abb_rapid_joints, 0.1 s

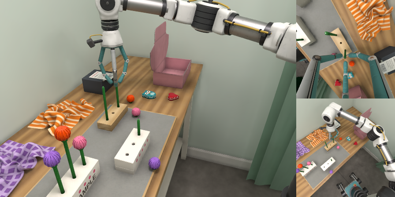R joints 103 20 -83 56 -90 101 -94, 690 -77 975, 0 0 -100, 63 -77 0, 24, tips 0 -18 199, 16 9 199, -16 9 199. Torso joints 270. Camera 205 543 1362, 41 -75 -51, -88 -48 -1
MoveAbsJ [102.6,20.4,-83.3,55.7,-90.3,100.7,-93.5], vmax, fine, tool0;
g_MoveTo 23.7;
Set_thumb [0.0,-18.3,199.2];
Set_index [15.9,9.1,199.4];
Set_middle [-15.7,8.9,199.3];
Set_torso [269.6];

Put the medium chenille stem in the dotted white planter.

MoveAbsJ [99.8,21.2,-84.0,57.5,-91.3,97.8,-92.9], vmax, fine, tool0;
g_MoveTo 11.6;
Set_thumb [0.0,-15.2,198.7];
Set_index [11.1,6.5,198.0];
Set_middle [-11.5,6.8,198.3];
